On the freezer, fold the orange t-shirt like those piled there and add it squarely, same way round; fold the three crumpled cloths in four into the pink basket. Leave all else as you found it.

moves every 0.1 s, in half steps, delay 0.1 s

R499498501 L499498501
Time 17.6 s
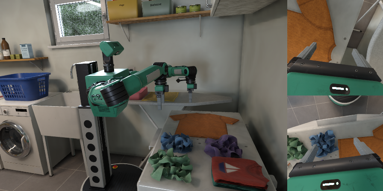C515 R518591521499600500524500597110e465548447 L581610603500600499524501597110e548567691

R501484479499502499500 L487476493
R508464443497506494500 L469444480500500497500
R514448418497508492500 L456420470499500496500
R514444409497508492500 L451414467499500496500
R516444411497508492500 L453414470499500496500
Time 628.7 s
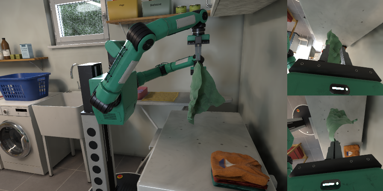C515 R570527518500600500597500476002e495494468 L592575593482570431597500475033e538562694

hold
hold
hold
hold
hold
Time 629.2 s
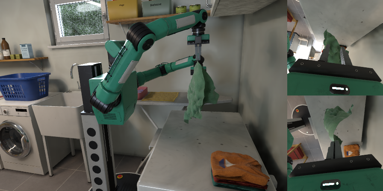C515 R570527518500600500597500475002e495494468 L592575593482570431597500475033e538562694

hold
hold
hold
hold
hold
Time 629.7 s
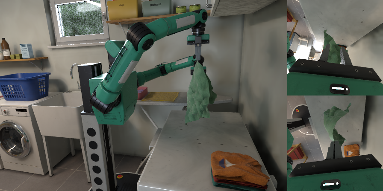C515 R570527518500600500597500475002e495494468 L592575593482570431597500475033e538562694

hold
hold
hold
hold
hold
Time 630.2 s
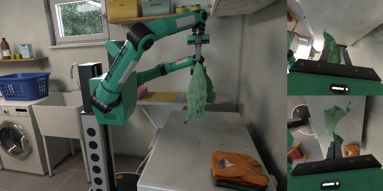C515 R570527518500600500597500475002e495494468 L592575593482570431597500475033e538562694

hold
hold
hold
hold
hold
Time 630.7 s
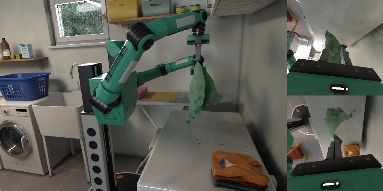C515 R570527518500600500597500475002e495494468 L592575593482570431597500475033e538562694

hold
hold
hold
hold
hold
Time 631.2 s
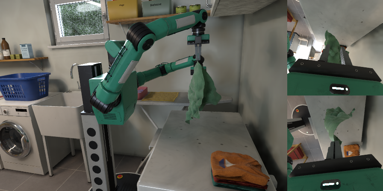C515 R570527518500600500597500475002e495494468 L592575593482570431597500475033e538562694

hold
hold
hold
hold
hold
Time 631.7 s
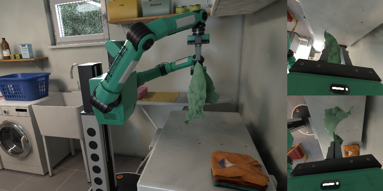C515 R570527518500600500597500475002e495494468 L592575593482570431597500475033e538562694

hold
hold
hold
hold
hold
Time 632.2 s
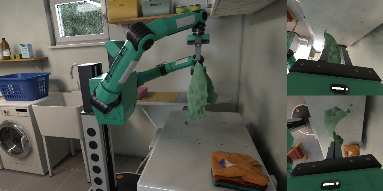C515 R570527518500600500597500475002e495494468 L592575593482570431597500475033e538562694

hold
hold
hold
hold
hold
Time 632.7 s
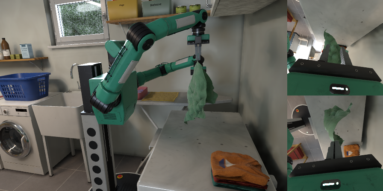C515 R570527518500600500597500475002e495494468 L592575593482570431597500475033e538562694

hold
hold
hold
hold
hold
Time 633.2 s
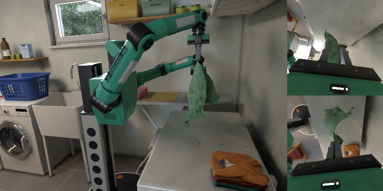C515 R570527518500600500597500475002e495494468 L592575593482570431597500475033e538562694

hold
hold
hold
hold
hold
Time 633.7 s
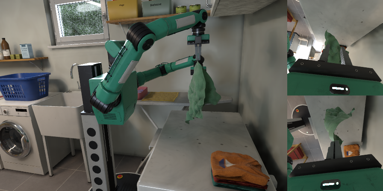C515 R570527518500600500597500475002e495494468 L592575593482570431597500475033e538562694

hold
hold
hold
hold
R497500497503492500500 L499504490497496500500
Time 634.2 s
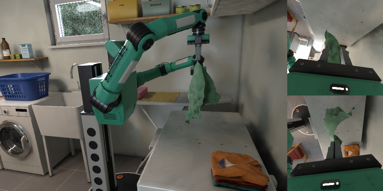C515 R570527518500600500597500475002e495494468 L592575593482570431597500475033e538562694

R497500497506484500500 L501510482492492500500
R497500497508480500500 L503514477489490500500
R497498497508480500500 L503512477487490501500
R496496499508480500500 L501512479487490501500
R496498499506480500500 L501514479489490500500
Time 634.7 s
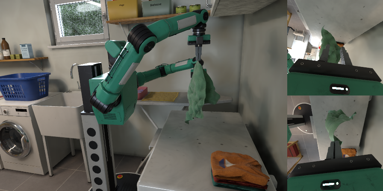C515 R571528518500600505599501490002e496496465 L593578588487564425598499482033e537565695

R496498499506480500500 L501514479490490501500
R497498497506480500500 L503514477489490503500
R497498497508480500500 L503512477487488501500
R497500497508478500500 L503514477489488500500
R497500497508478500500 L501512479489490500500
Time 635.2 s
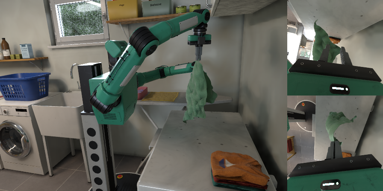C515 R570527518498599511600501508002e498499462 L594582583494556417600499492033e536568696

R496498499507480499500e508508494 L504514479489490500500
R496498499506480500500 L504512479487490501500
R496498499506480500500 L501512482490490501500
L500506489494494500500
R497498497503496500500 L499502493
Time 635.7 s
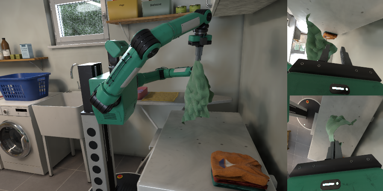C515 R570528518495599516597500526002e500502460 L596586578501548412600500501033e535572697

hold
L496498499500500500500
hold
hold
L497498497
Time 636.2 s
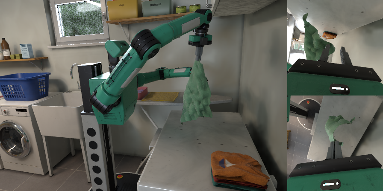C515 R570527518495598517596500527002e500502459 L596586578501547412600500501033e535572697

L499498496
hold
hold
hold
hold
